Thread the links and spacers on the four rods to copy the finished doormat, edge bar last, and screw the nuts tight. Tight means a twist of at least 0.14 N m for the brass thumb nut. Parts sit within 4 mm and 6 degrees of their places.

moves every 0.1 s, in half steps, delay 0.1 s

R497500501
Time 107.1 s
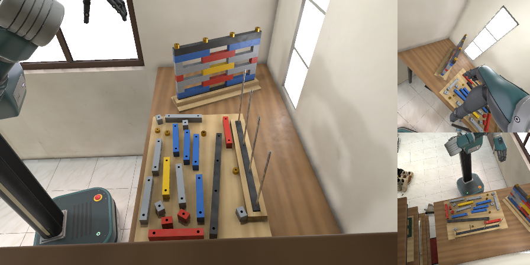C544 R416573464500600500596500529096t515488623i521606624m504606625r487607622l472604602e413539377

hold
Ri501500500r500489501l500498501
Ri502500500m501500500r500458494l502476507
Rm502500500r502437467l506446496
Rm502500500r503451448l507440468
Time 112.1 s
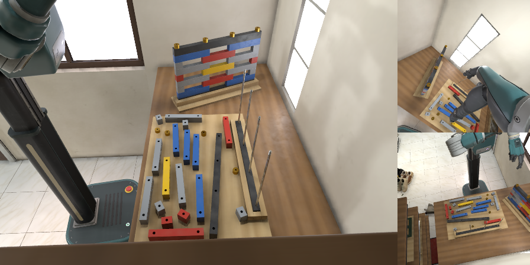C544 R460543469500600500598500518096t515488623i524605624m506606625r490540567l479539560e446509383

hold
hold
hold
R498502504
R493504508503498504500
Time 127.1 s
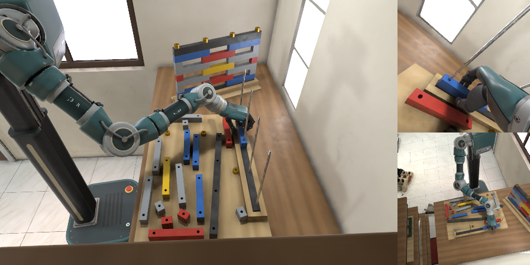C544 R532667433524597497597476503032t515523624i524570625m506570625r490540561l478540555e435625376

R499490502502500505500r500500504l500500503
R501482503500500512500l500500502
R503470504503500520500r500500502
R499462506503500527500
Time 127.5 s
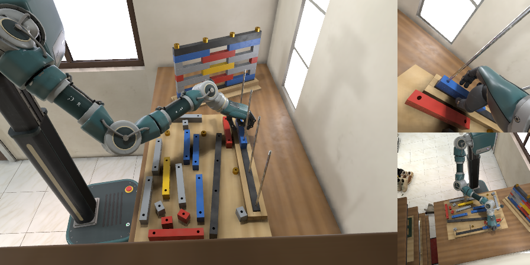C544 R532665434517599498599483503033t515523624i524570625m506571625r490540565l478540558e437623377

R482456504502500529500l501500501
R458460502501498523500r500500501
R427472496501498514500
R406482485t500502500i500499500m500498500l500499501
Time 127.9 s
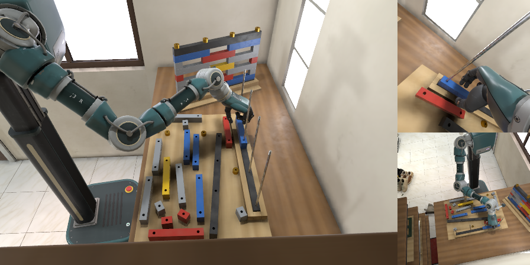C544 R524657434501600500600499503033t515523624i524570625m506571625r490540566l479540559e439621375

R407494458500500500500t500505499i499498500m500498499r500500499l500499500e451520427
R424498431500500496500t500501500i500499500m500499500r501500500e447510409
R444504407499500493500r501500500
R456506398499500493500r500500501
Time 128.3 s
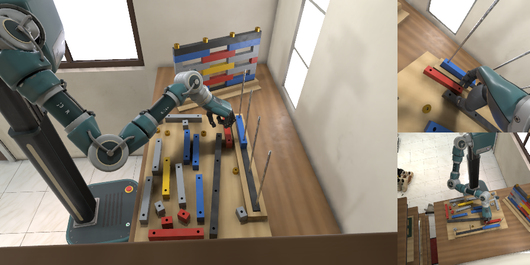C544 R508656421504600500600496503029t515525624i524569625m506569625r491540566l479539559e427624357

R464506396501500494500r499500500l500500501
R463506397501500494500
R464506396499500493500
R464506396500500491500
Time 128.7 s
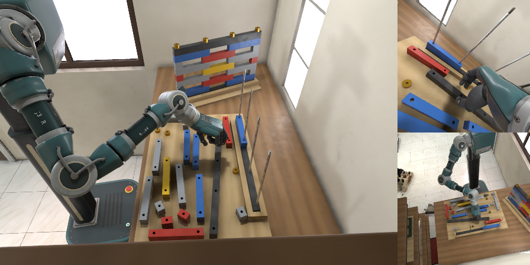C544 R501658399509600501600491503030t515524624i524569625m506570625r490540566l478539560e414619338

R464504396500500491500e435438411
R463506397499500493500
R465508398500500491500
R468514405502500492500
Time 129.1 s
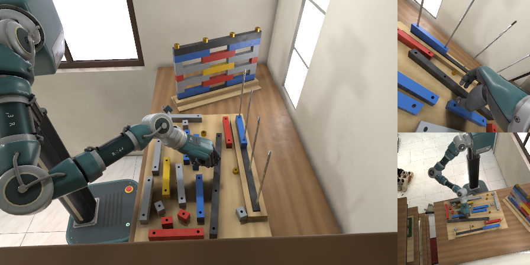C544 R494659377515599501599485503030t515524624i524569625m506570625r490540566l478539560e400606321

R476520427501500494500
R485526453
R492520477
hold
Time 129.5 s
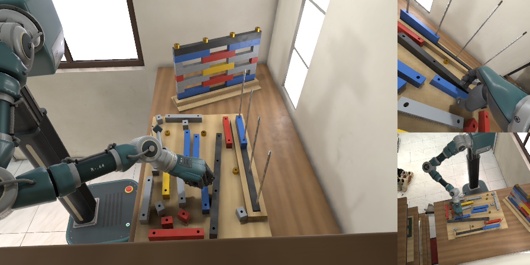C544 R491664366518598502598482503030t515524624i524569625m506570625r490540566l478539560e394598316

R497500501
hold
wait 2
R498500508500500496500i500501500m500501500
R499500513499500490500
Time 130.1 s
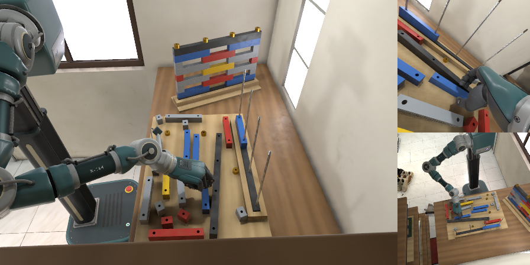C544 R491664366519598502598481503030t515524624i524569625m507570625r490540566l478539560e393599316

R499502522501500482500
R501504528502500476500
R500504532502500471500
R502504533500500470500
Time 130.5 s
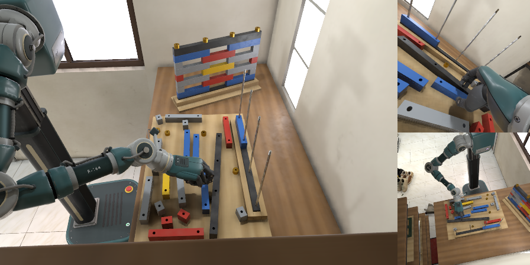C544 R492665371534594502594466503031t515524624i524570625m507570625r490540566l478539560e387609321

R502504529500500475500
R502504522500500479500
R499502513501500487500
R498500508
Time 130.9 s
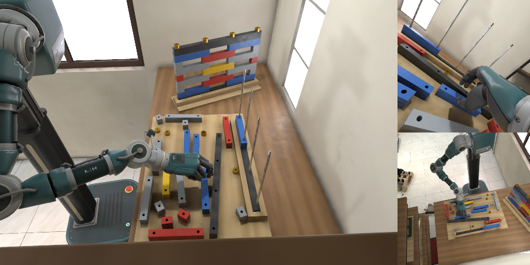C544 R493665375547588502588453502031t515524624i524570625m507570625r490540566l478539560e380619328

R498498504499500497500
hold
hold
hold
R505510503e506502501
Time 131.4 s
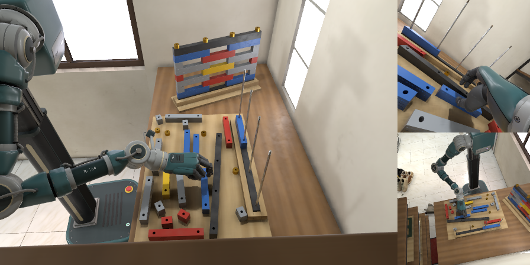C544 R493665376548588502588452503031t515524624i524570625m507570625r490540566l478539560e380620329

R511522504e510508508
R510528503
R504526502
R499524502
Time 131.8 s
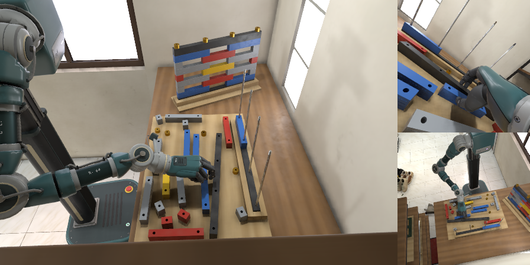C544 R495670376548588502588452503031t515524624i524570625m507570625r490540566l478539560e381622332

R499524502t500503500i500498500m500497500
R499520502t500505500i500496500m500495500
R499516502i500496500m500495500
R499508502t500499500i500496500m500495500
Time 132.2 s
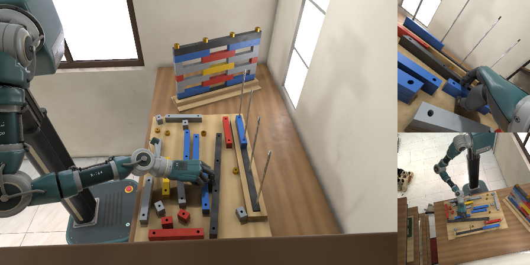C544 R495675376548588502588452503024t515528624i524567625m507567626r490540566l478539560e380625334

Ri500495500m500499500
Rt500503500i499499500m500498499
Rt501510498i499497499m499495498r500500498l501501498
Rt501517496i499494498m499492497r500500497
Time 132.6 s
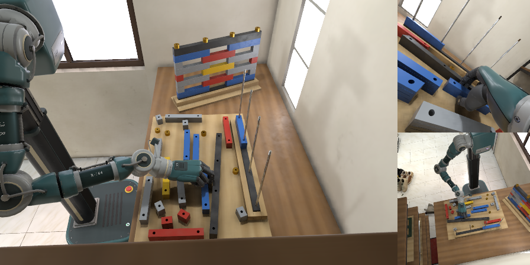C544 R495675376548588502588452503022t515528624i524566626m506566625r490540566l479539559e380625334

R500504500500500500500t502516495i499493498r500500497l501501497
R500500500t502516495i499492497m500491496r500500497
R500484500i499492498r500500497l501500498
R499464502m500491497r500500497l500500498
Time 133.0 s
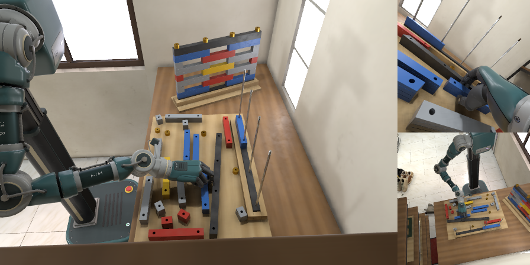C544 R495674376548588502588452503019t515530624i524564625m506564624r490540562l479540556e380625334

R502438501t501516495m500493498r500500497l500500498
R506418501500500500500
R518404501501500503500r500501497l500501498e546440450
R531398501499500506500e564430451
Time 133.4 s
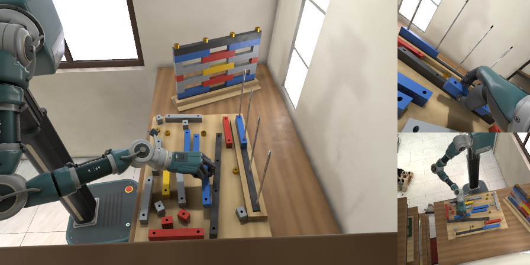C544 R497659376547588503588453502019t516530624i524564625m507564625r490540559l478540554e385617326

R539398499499500506500e568430460
R541398500499500506500t500516495r500501498l500501498
R541398500501500507500
R541396500501500507500
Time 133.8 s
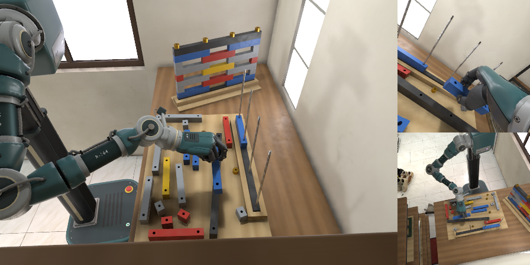C544 R506639375543590502590457502019t516530624i524564625m507564625r490542556l478542551e399604320

R541396500499500506500t500516495r500502499
R541398500499500506500
R541398500499500506500
R543400501499498506500
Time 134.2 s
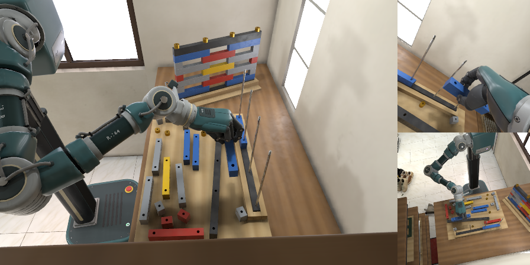C544 R514618375538592502592462503019t515530624i524564625m507564625r490543555l478542551e410597320

R547402501499498506500
R555412500500500504500
R563440503501500503500
R564472504
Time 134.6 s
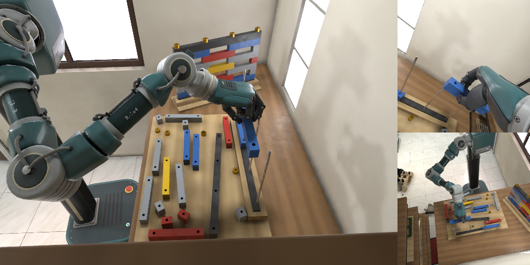C544 R526601375534594502594466504019t515530624i524564625m507564625r490543555l478542551e424595326

R550498505
R530510503
R511510501
hold
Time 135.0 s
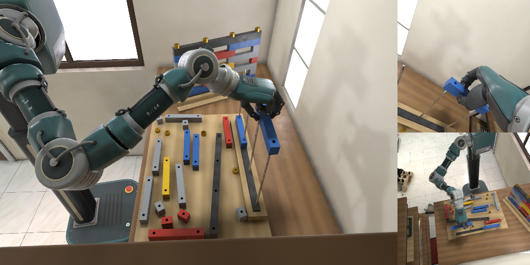C544 R534602375534594503594466504019t515530624i524564625m507564625r490543555l478542551e429596331

hold
hold
R497500505489502503500
R496502507481504505500
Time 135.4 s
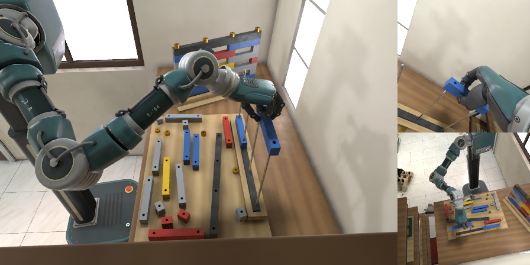C544 R534603375534594500594466504019t515530624i524564625m507564625r490543555l478542551e429596331

R496502507484504505500
Rt499516495i499494498
R497500501
R497502501
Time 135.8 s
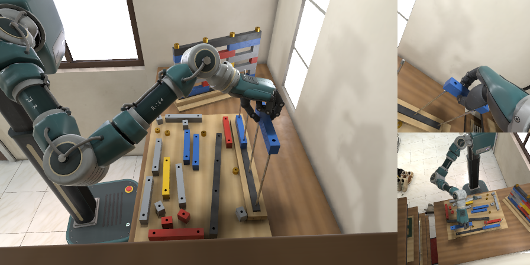C544 R534603375532595493595469505019t514530624i524563625m507564625r490543555l478542551e431596333

R496506503
R496510503
R496514503
R497516501
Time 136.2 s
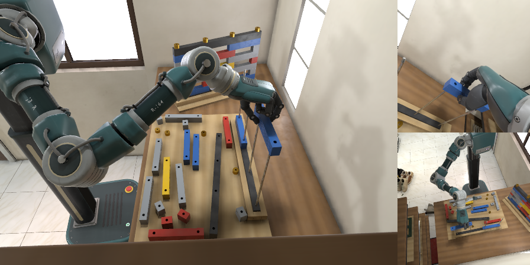C544 R533605375532595493595469505018t514530624i524563625m507564625r490543555l478542551e431597333

R497516501
R497514501t502516496
R497510501
hold
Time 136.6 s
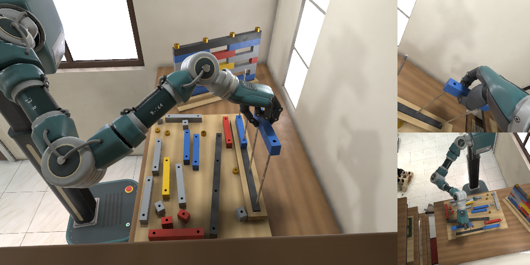C544 R533607376532594493595468505018t513531624i524564625m507565625r490543555l478542551e430598333

hold
R499496502
R497484501
R497474501
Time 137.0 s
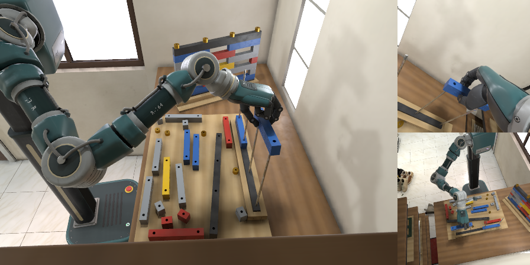C544 R534607376531595493595469505018t514531624i524564625m507565625r490543555l478542551e431597333

R496470503
R495478504
hold
Rt503515495m499492497
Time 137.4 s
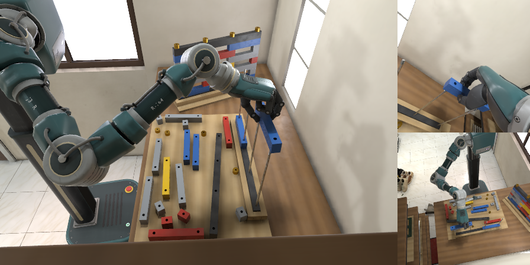C544 R533603376532595493595469505018t514531624i524564625m507565625r490543555l478542551e432596333

hold
R497498501501500503500
R499500502502504508500
R499502502505508512500
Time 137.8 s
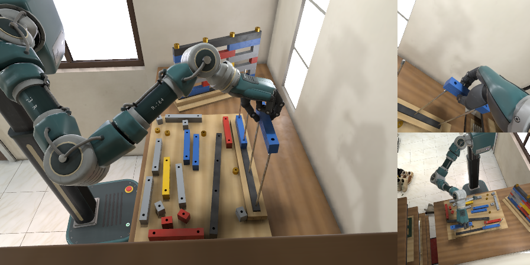C544 R533603375529595493596471503018t515531624i524564625m506564625r490543555l478542551e432596334

R499502502504508509500
R497502501
R497504501
R497508501
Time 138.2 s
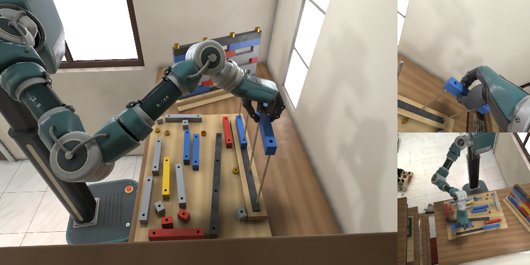C544 R534604375525597495597475500018t515531624i524564625m506564625r490543555l478542551e434596335

R497514501e496500495
R496516503t500515495
R496522503
R499526502
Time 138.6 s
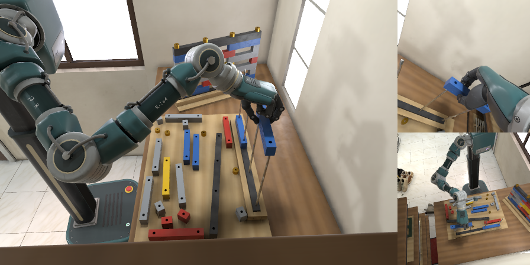C544 R533606375526596495597474500017t515532623i524564625m506564625r490543555l478542551e433596334

R499524502
Rt501512496i499492498m500491497
hold
hold
R499510502
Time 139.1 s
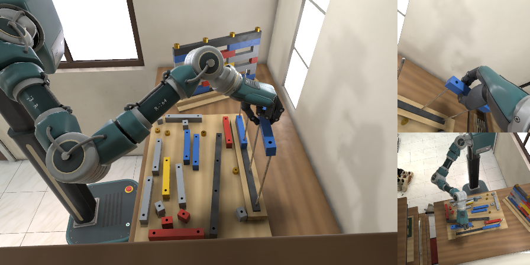C544 R533606375526596495596474499017t514533623i524565625m507565625r490543555l478542551e433596334

R498500504
R498494504
R496490503
R495488502
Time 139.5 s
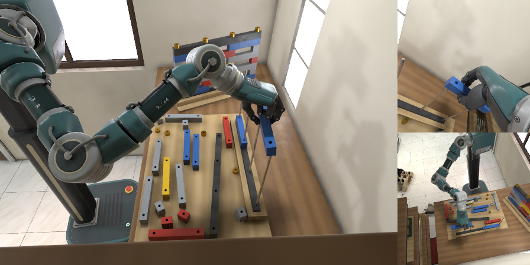C544 R534606375525597494597475500017t515532623i524564625m507564625r490543555l478542551e434596335

R495490502
hold
hold
R499494502497498505500
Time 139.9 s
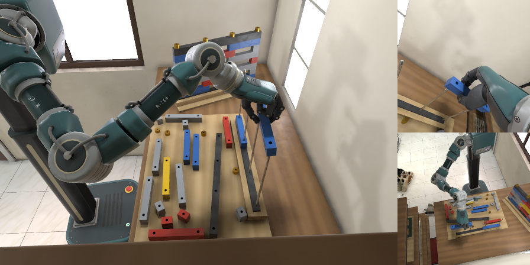C544 R533605375525597494597475500017t514532623i524564625m507564625r490543555l478542551e434596335

R501490503496498511500
R501490503493496517500
R500496504491494520500
R500498504493496517500
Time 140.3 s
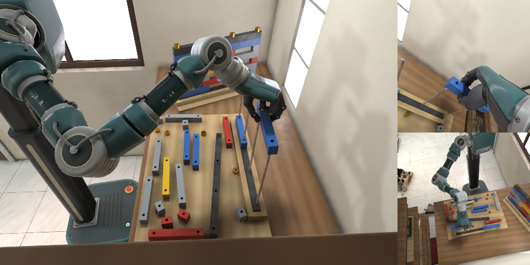C544 R534604375514599491599486503017t514532623i524564625m507564625r490543555l478542551e438593338

R498498504496498511500
R497498501
R497498501499498502500
hold
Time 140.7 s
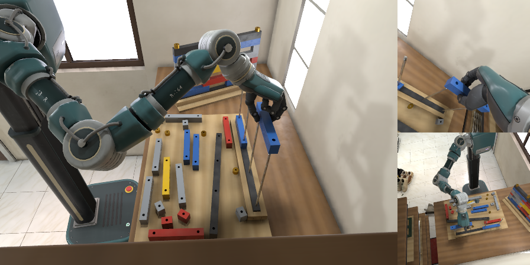C544 R534604375509599489600491505017t514532623i524564625m507564625r490543555l478542551e440592339

R498496504500500500500
hold
R496498503
R497502501
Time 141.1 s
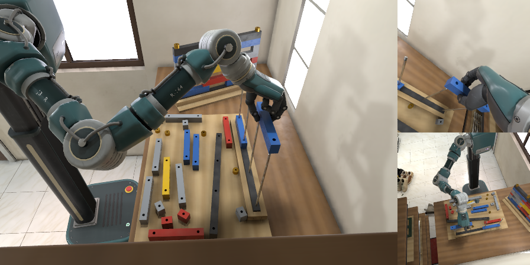C544 R534604376509599489600492505017t514532623i524564625m507564625r490543555l478542551e440592339

R496506500
R497508501
R496510503
R496512503
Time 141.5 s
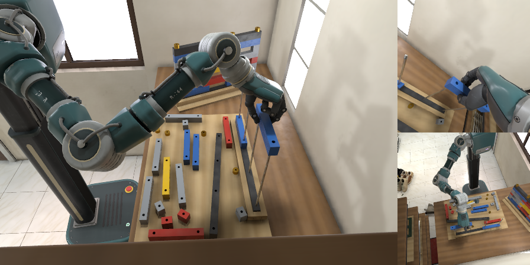C544 R534606375509599489600491505017t514532623i524564625m507564625r490543555l478542551e440592339

R496516503
R497516501
R497514501t502513496
R497508501
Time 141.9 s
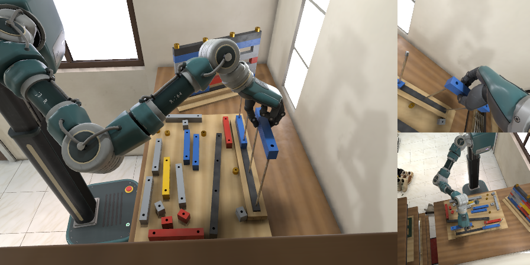C544 R534609375509599489600491505017t515532623i524564625m507564625r490543555l478542551e439594339

hold
hold
hold
R496518503
R496542503499498502500
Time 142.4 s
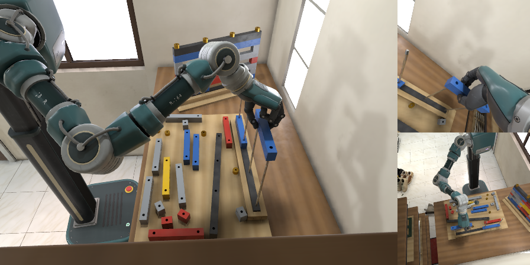C544 R534610375509599489600491505017t515532623i524564625m507564625r490543555l478542551e438595339

R496570503499496502500
R497586501
R497598501
R497598501e480530503
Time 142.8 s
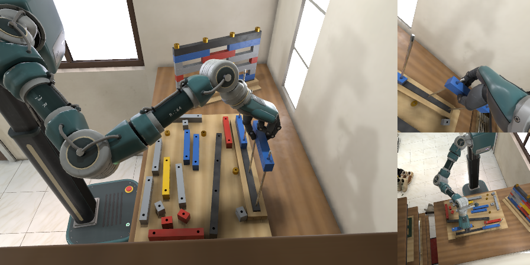C544 R534626375508599489600492507017t515532623i524564625m507564625r490543555l478542551e434601339

R498600504e484528505
R496598503
R496600503
R496596503
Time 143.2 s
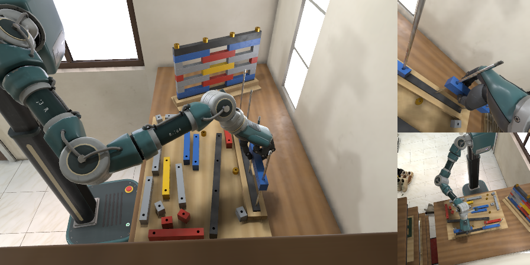C544 R534647375508599489600493506017t515532623i524564625m507564625r490543555l478542551e431607340

R496590503
R496578503
R497556501
R497536501t501509498i499495499m499494498
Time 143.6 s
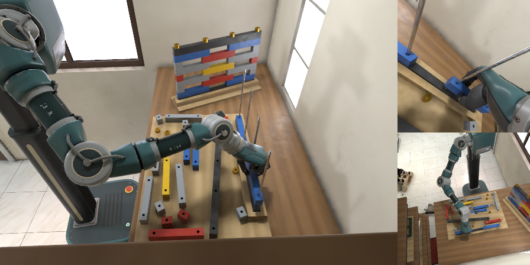C544 R534665376508599490600493506017t515532623i524564625m507564625r490543555l478542551e430613344

R499516502t500503499i500498499m500498499
Rt500499500i500501500m500501500
Ri500502500m500502500
R496498503t500499500i500502500m500502500
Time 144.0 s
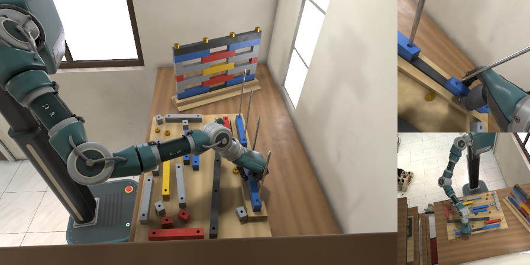C544 R534668375508599490600492506021t515530624i524566625m507565625r490543555l478542551e429613345

Rt500498500i500502500m500502500
Rt500495500i500504500m500505500r500499501l500499501
Rt500495500r500499502
Rr500498506l501498505
R499492502502502501500t500498501r500499504l501499503
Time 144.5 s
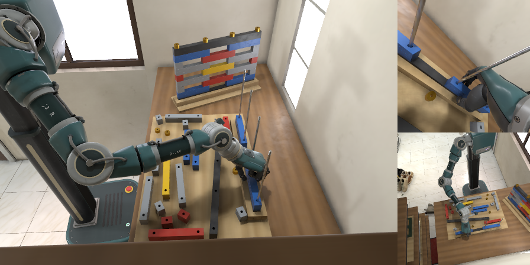C544 R534668376508599490600492506030t515525624i524570625m507570625r490542557l478541552e429613345

R499476497506502506500r500497504l501499505
R491460495511502509500r500499505l500499504
R474446493515502510500t500499500i500501501l500499504
R447452493513504509500
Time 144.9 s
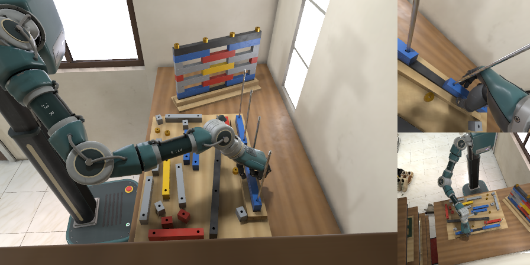C544 R533663375504600495600496505032t515523625i524570625m507571625r490540564l478539558e429611342

R415468497508502507500r500500501
R407486503501494503500t500501500i500499500m500499500e444480440
R430494507498482499500
R460498510497472496500
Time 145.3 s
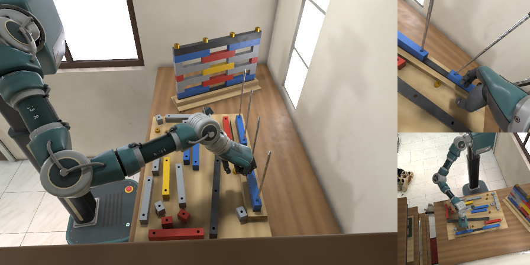C544 R517657375501600499600499506032t515523624i524571626m507570625r490540565l478539559e419607330

R478502511497466496500
R483502511497464496500
R484500509496462495500
R485500510497462494500
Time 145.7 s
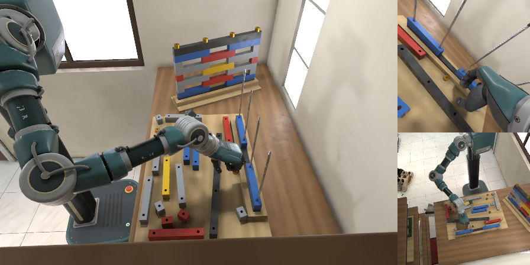C544 R513658377504600498595497530031t515524624i524570626m507570625r490540565l478539559e416603327

R487500511497462494500
R489502512497462494500
R489502512496462495500
R491502513497462496500
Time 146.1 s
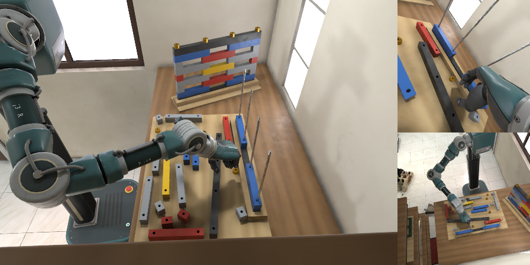C544 R511658379510599497583494555031t515524624i524570626m507570625r490540565l478539559e416600325

R492500514498462495500
R493502512497462494500
R495502513497462494500
R497502514496460495500
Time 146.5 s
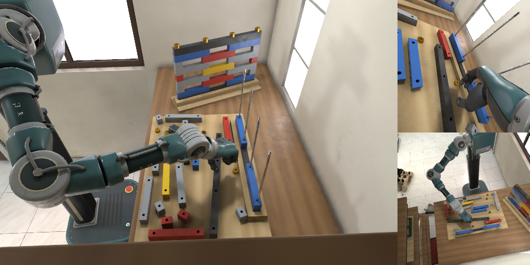C544 R510659381515599497565492575031t515524624i524570626m507570625r490540565l478539559e417600325

R499502513496460495500
R503502515496462495500
R506504517496462495500
R510504519497462494500
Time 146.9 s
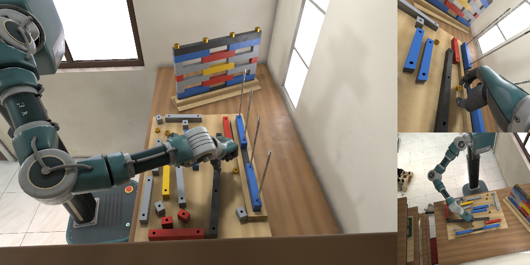C544 R511659384518598499542493590031t515524624i524570626m507570625r490540565l478539559e421602328

R514504519497462494500
R519504520495462493500
R522502519494462494500
R522502519496462495500
